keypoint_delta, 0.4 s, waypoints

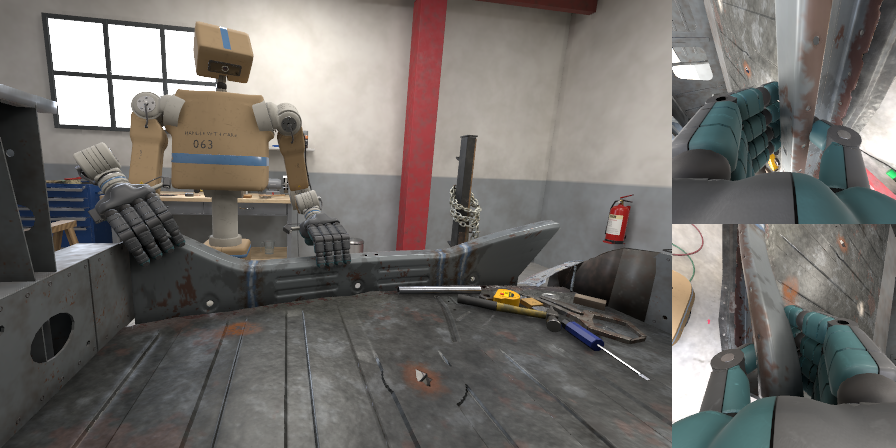R -412 204 729, 64 74 -21, 36 -53 -77, 1, tips 0 -18 179, 43 9 184, 14 9 184, -14 9 184, -43 9 184. L -2 279 916, 35 58 -73, -22 81 54, 7, tips 0 23 179, 43 -10 182, 14 -10 182, -14 -10 182, -43 -10 182. Camera 1217, 1 18 98, 100 -4 0

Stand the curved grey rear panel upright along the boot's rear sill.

R495510499501498496499502504t500519493i500484492m500484492r500489495l500489495 L499502500504496498501508505t500476490i500505498m500505498r500505498l500505498
